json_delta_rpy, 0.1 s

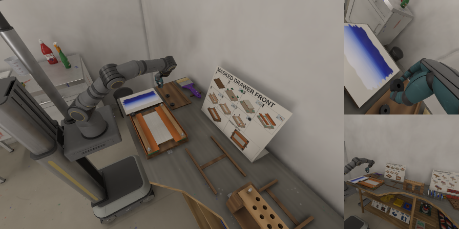R 516 89 121, 0 0 -100, -20 98 0, 13, tips 12 22 104, 12 58 105, 6 37 53. Base. Camera 230 -725 703, 28 65 -71, 89 -45 -5

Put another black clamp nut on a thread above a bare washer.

{"arm": {"position": {"x": 0.1, "y": -0.7, "z": 0.0}, "grip": 0.00}, "base": {"forward": -1.2, "left": -24.2, "turn_left": 0.0}}
